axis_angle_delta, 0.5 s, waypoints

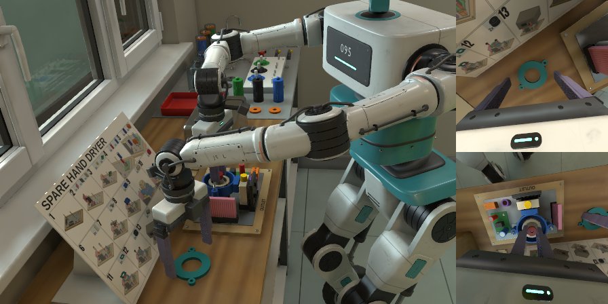R 474 -58 107, 0 0 -100, 70 72 0, 24. L 607 140 39, -1 0 -100, -80 -59 0, 118. Base. Camera 712 955 764, -22 -84 -50, -95 30 -8

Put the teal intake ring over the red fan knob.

right position: 0.0 0.0 0.0; rotation: 0.00 0.00 -1.00 48.6; gripper: 1.4
left position: 0.0 0.0 0.0
base: 0.0 0.0 0.0
